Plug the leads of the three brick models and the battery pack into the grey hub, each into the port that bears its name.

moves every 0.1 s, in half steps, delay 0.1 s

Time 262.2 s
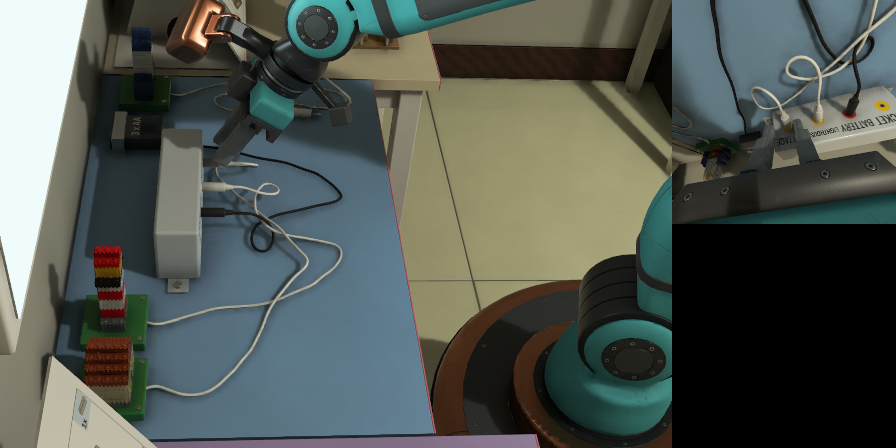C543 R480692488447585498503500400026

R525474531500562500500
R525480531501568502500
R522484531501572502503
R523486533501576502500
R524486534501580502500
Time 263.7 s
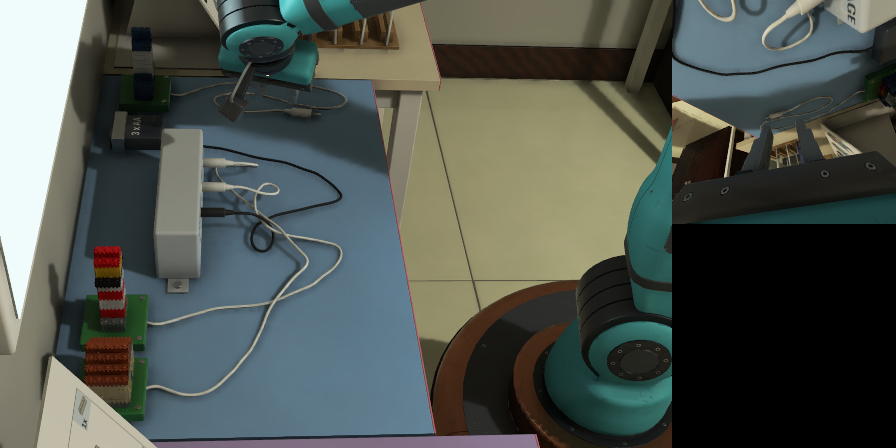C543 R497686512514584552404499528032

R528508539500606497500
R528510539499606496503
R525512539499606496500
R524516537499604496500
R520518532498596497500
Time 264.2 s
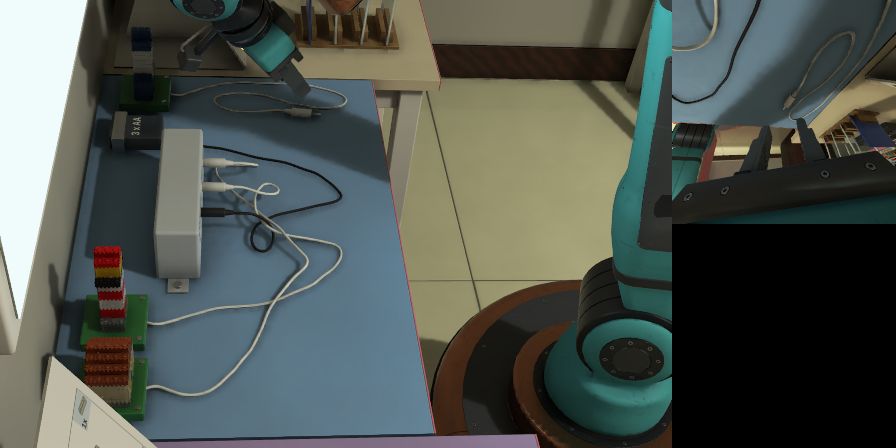C543 R502688520545583532444499583035

R516522530499586498500
R513524525499568498500
R510524517499552498500
R506520508499534498500
R504514502500520500500
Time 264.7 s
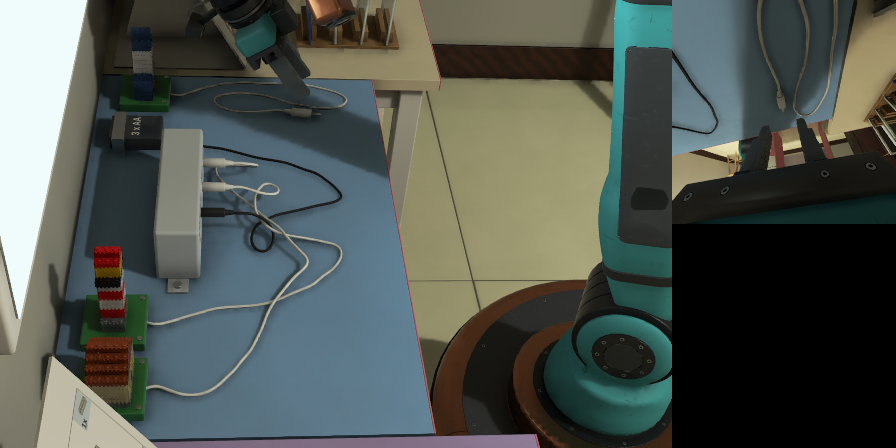C543 R505693526556583500499500600035

R503508500500510500500
R502504499
hold
hold
hold
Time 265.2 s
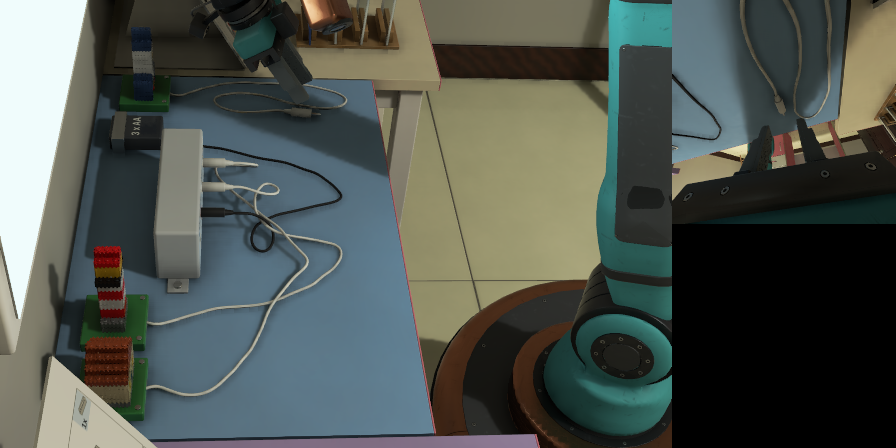C543 R506695527556583494509501600035

R497510500500500500493
R494524499502498499487
R494538499
R496540498502496499500
R499534498
R500524500
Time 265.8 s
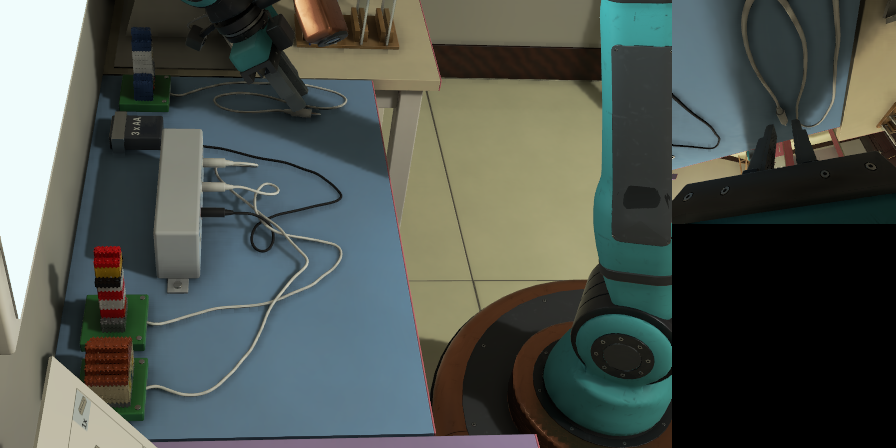C543 R505700527557582496508500600022

R500514500
hold
hold
hold
R502498499500500500478
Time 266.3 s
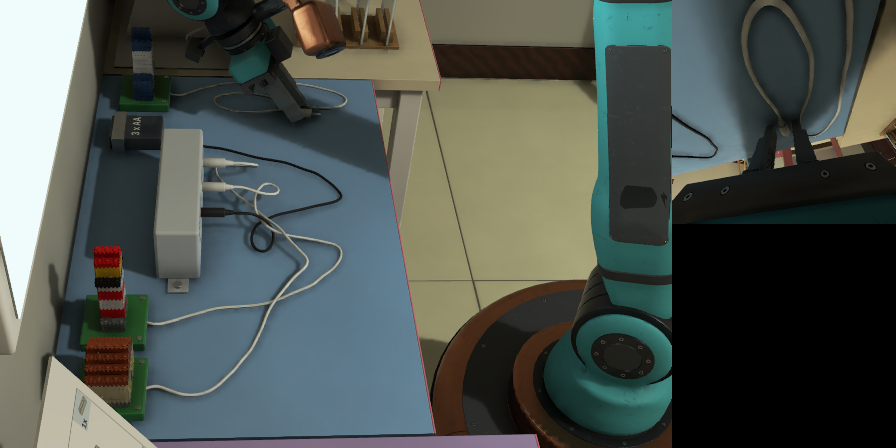C543 R504704527557582496507500600022

hold
hold
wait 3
R502488496
R503478493501496502500
R502462482501484502500
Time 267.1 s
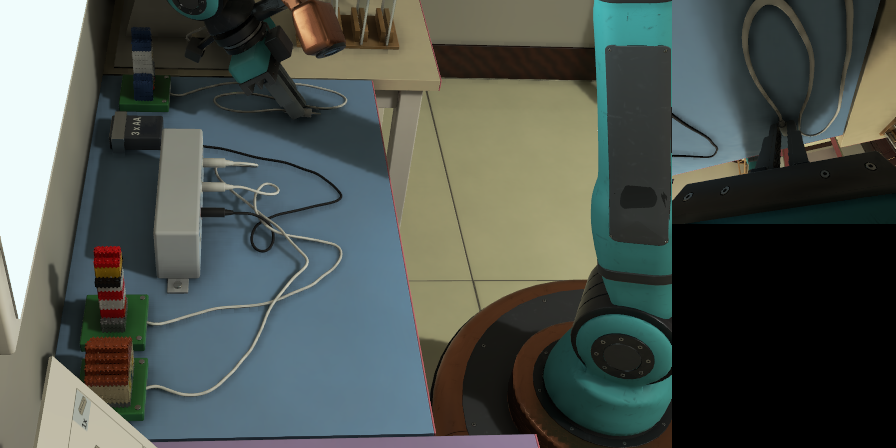C543 R504703527557582496507500600010

R500450468500468500500
R498448452500444500500
R497452441500424500500
R496462432500408500500
R495468427500400500500
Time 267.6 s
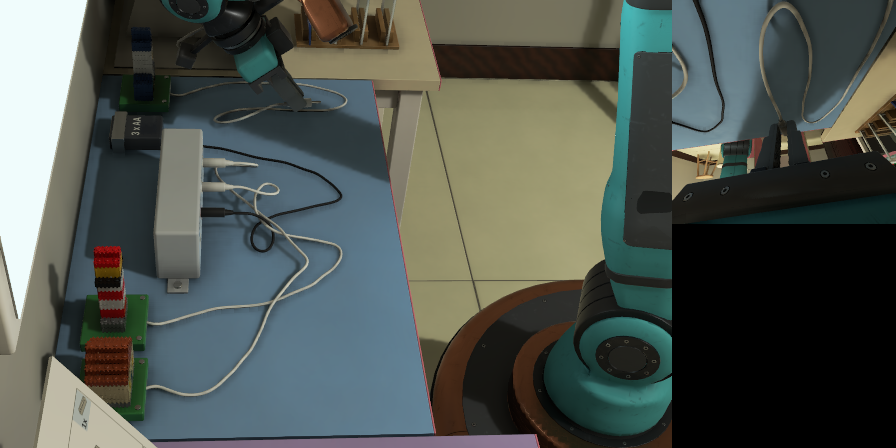C543 R504694519554582516473500596010

R491474425500394500500
R492480423500392500500
R492484423500392500500
R490488421500392500500
R488490420498394501500
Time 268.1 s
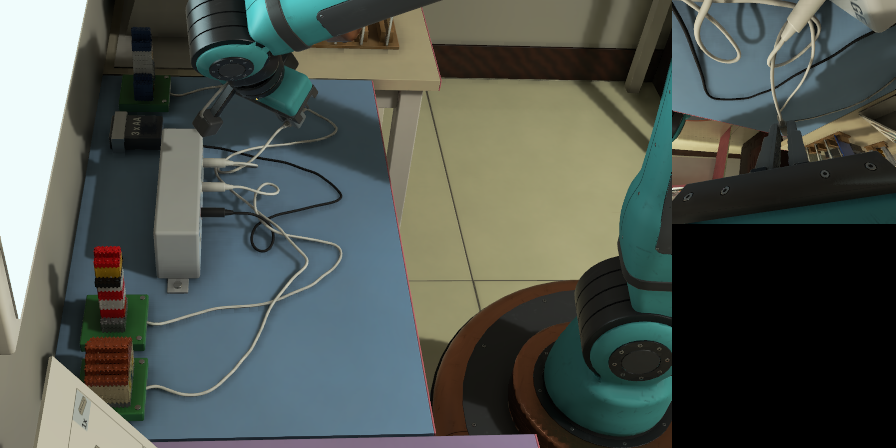C543 R502690503529582550413501549010

R487494419498392501500
R487496416498392501500
R487500416500392503500
R486502414498392501500
R486504414497392502500
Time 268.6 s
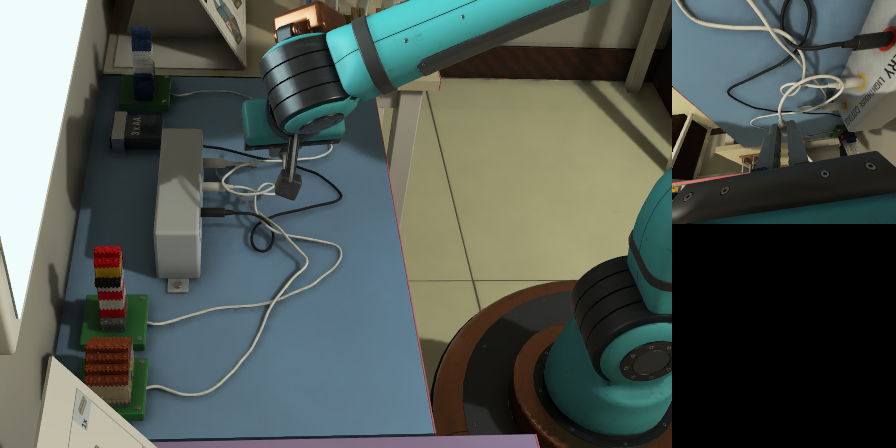C543 R498689485485582555404501473010

R485504413497392502500
R483506414497394502500
R481508418497398502500
R482510422498404501500
R478510427497412502500
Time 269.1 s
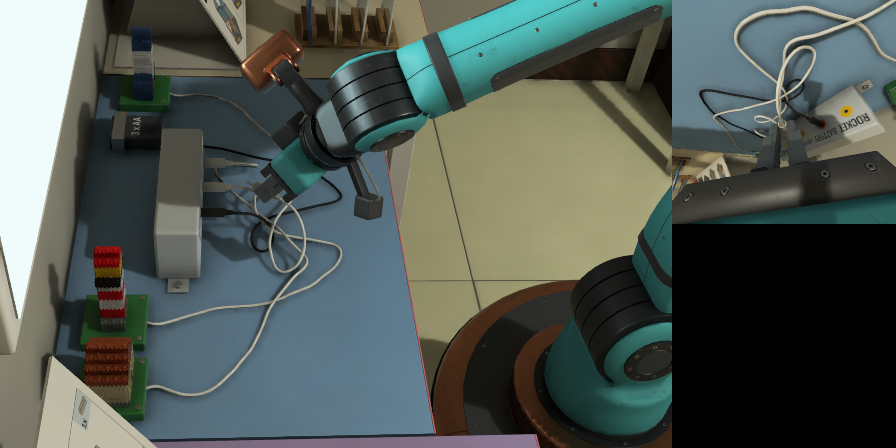C543 R495691467451583529451501413010

R474514428497420502500
R469514439497434502500
R466514453498448501500
R471510469498464501500
R478508483498478501500
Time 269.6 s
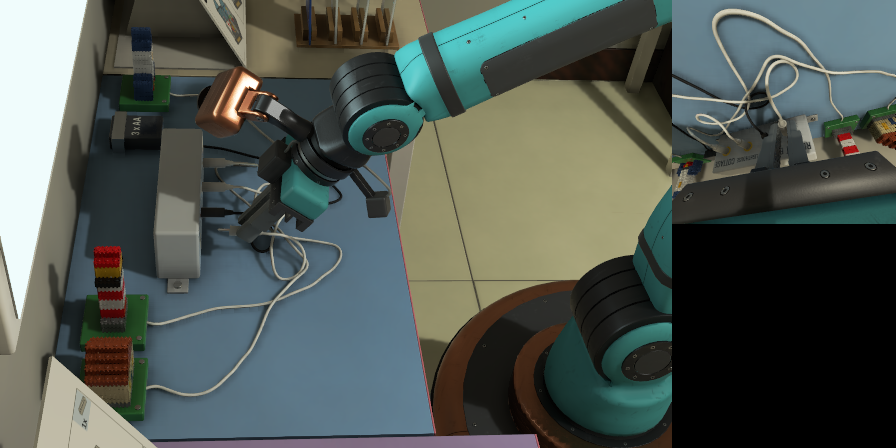C543 R489694454443582501500501400010

R487506492
R493502497498496501500
hold
hold
hold
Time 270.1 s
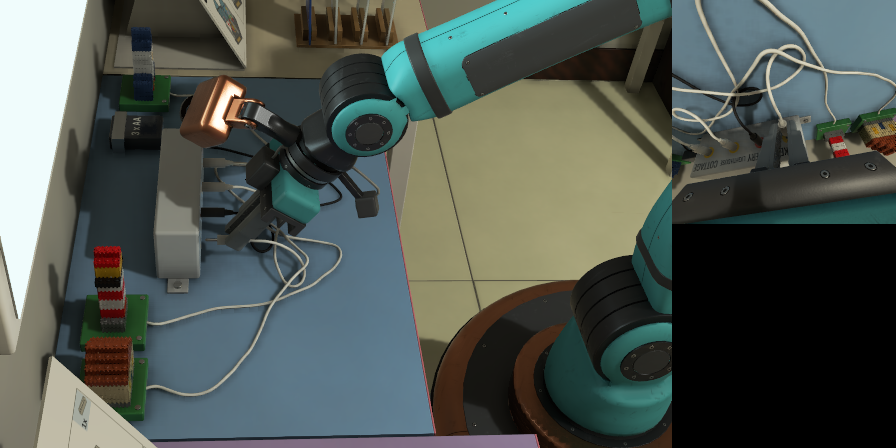C543 R486696452443582496508500400010

hold
R498498501500500497500
R496500501499500496500
R493500500
R490500500
R490498500
R487496499
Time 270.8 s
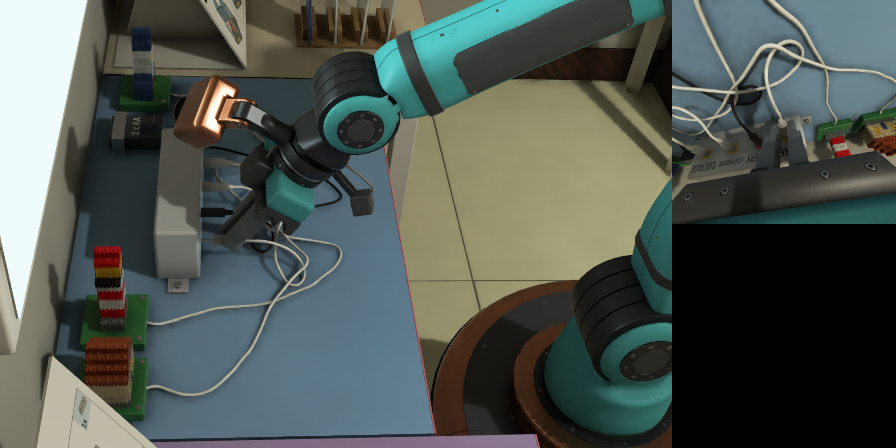C543 R485696452445583496508500400010

R487496499
R487498499
R487498499
R484498499
R484498499
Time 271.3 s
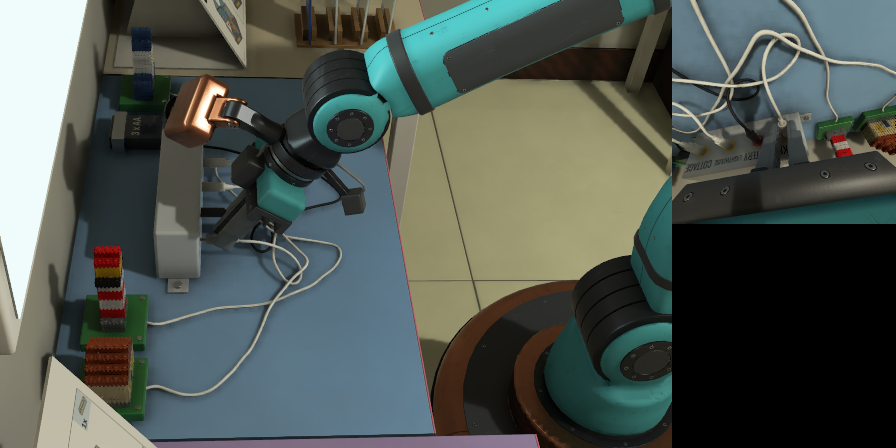C543 R483696452445583496508500400010

R482498498
R479498498
R477498499
hold
hold
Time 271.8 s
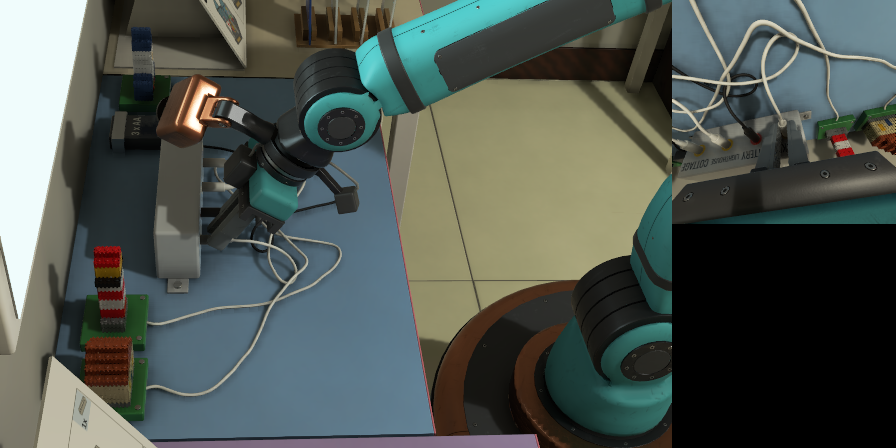C543 R481696452446584496508500400010

hold
R493500500
R503500500
hold
hold
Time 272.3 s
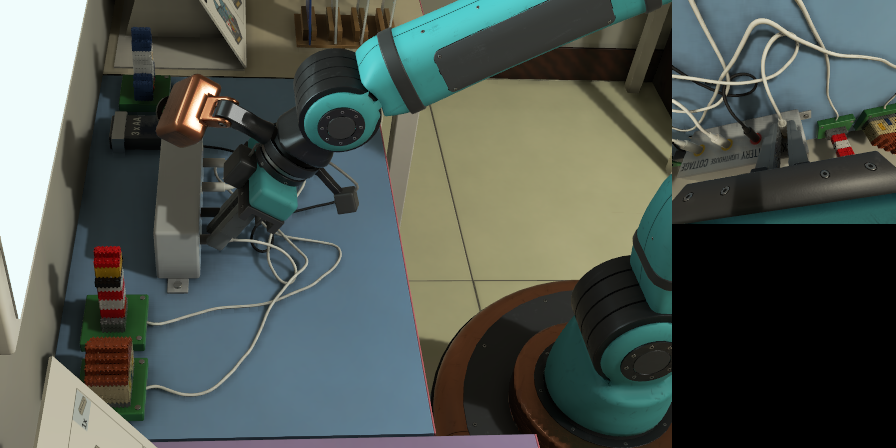C543 R481696452445584495507499400010

R503500500
hold
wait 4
R500500500500500500516
hold
R500498500
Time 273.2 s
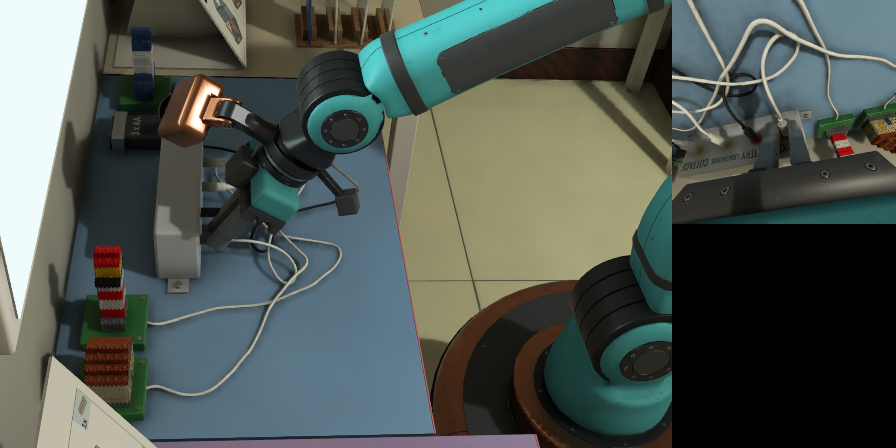C543 R481696452445583496508500400024

hold
hold
hold
R511470502500500500507
R521442502500500500518
R538410505501500502500
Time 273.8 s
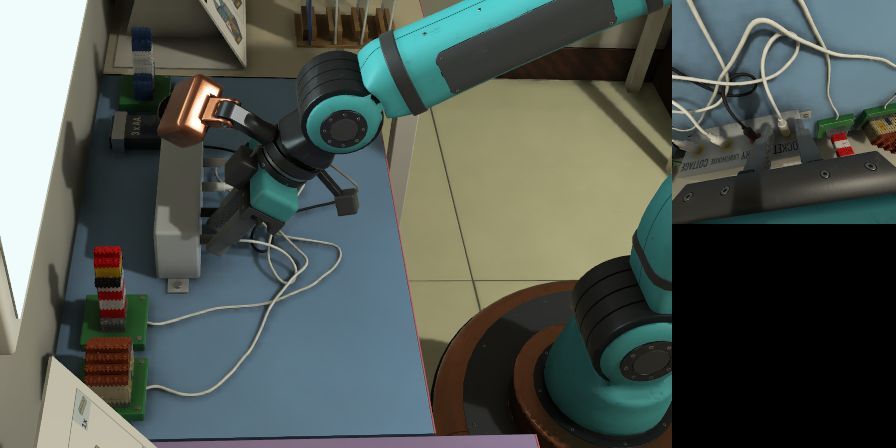C543 R481695452445583496508500400033

R552396505500500503510
R571394506500500503500
R582400505500500503504
R586416507
R581434507
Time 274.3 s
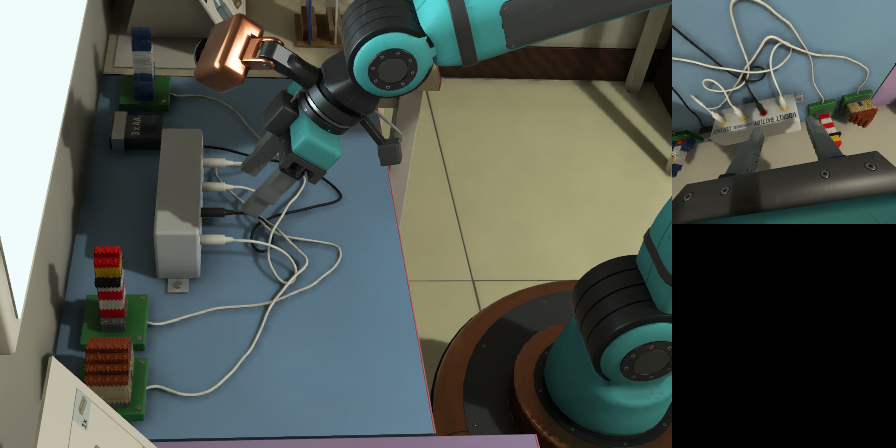C543 R492675453443582495508500400058

R565456505
R547472504
R528486502
R516492501
hold
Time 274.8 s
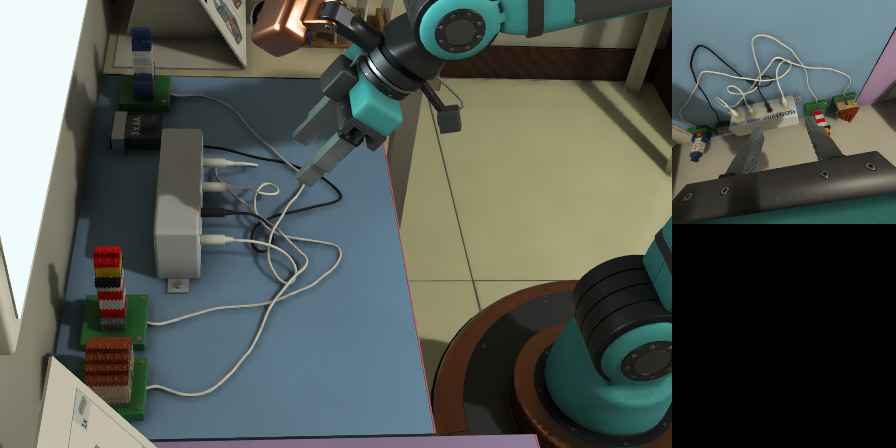C543 R505666454443582496508500400058

hold
hold
hold
hold
hold
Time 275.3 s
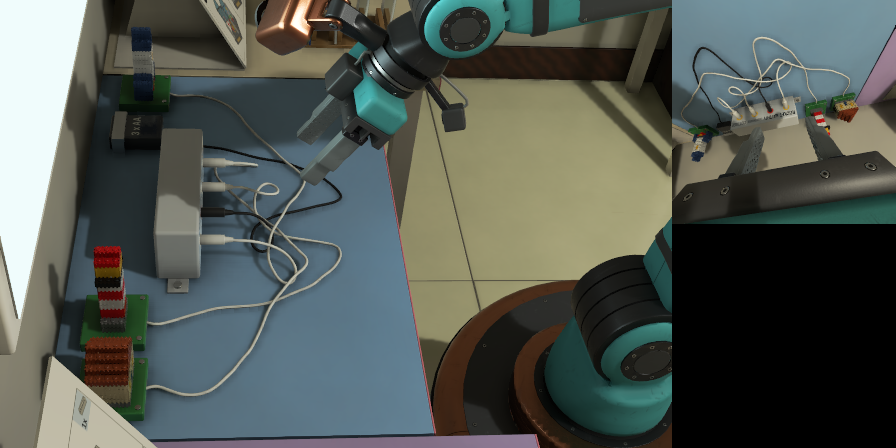C543 R506666454443582496508500400058

hold
hold
hold
hold
hold
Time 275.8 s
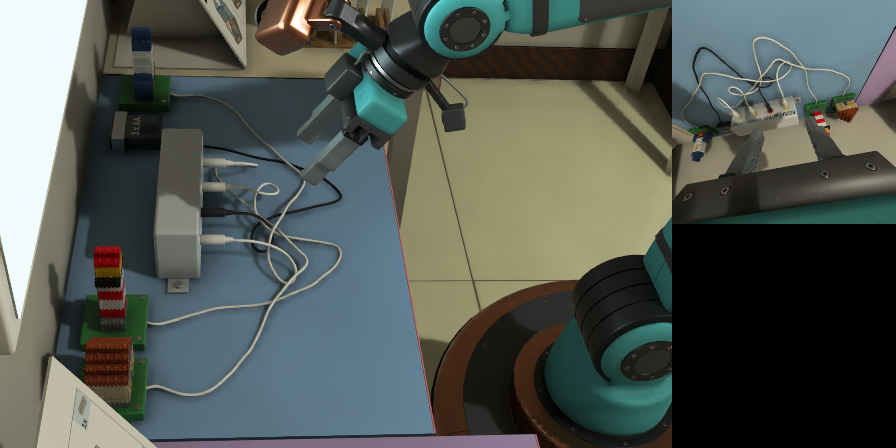C543 R506666454443582496508500400058

done
